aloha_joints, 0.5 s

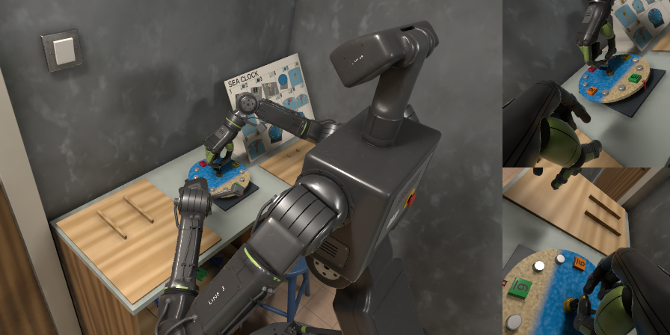R joints 44 27 -39 89 70 -80 -39, 501 -93 76, 0 0 -100, 23 97 0, 1, tips 17 34 107, 18 56 109, 6 44 68, -10 42 60, -21 41 54. L joints 15 43 -32 132 43 -59 24, 387 81 99, 6 -35 -93, -82 52 -25, 15, tips 15 -26 124, 15 -68 125, 6 -43 74, -10 -41 66, -22 -39 60. Torso joints 445. Base. Camera -164 679 864, 45 -65 -61, -77 -63 9
[0.256, 0.746, -0.556, 2.295, 0.756, -1.022, 0.419, 0.15, 0.015, -0.026, 0.124, 0.015, -0.068, 0.125, 0.006, -0.043, 0.074, -0.010, -0.041, 0.066, -0.022, -0.039, 0.060, 0.772, 0.466, -0.674, 1.554, 1.230, -1.402, -0.683, 0.01, 0.017, 0.034, 0.107, 0.018, 0.056, 0.109, 0.006, 0.044, 0.068, -0.010, 0.042, 0.060, -0.021, 0.041, 0.054, 0.445, 0.000, 0.000, 0.000]

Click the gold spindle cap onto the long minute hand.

[0.257, 0.746, -0.556, 2.295, 0.757, -1.022, 0.419, 0.15, 0.015, -0.026, 0.124, 0.015, -0.067, 0.126, 0.006, -0.044, 0.074, -0.010, -0.041, 0.065, -0.022, -0.039, 0.060, 0.725, 0.479, -0.635, 1.538, 1.281, -1.354, -0.746, 0.00, 0.017, 0.037, 0.105, 0.020, 0.051, 0.106, 0.006, 0.044, 0.068, -0.010, 0.042, 0.059, -0.021, 0.041, 0.054, 0.445, 0.000, 0.000, 0.000]
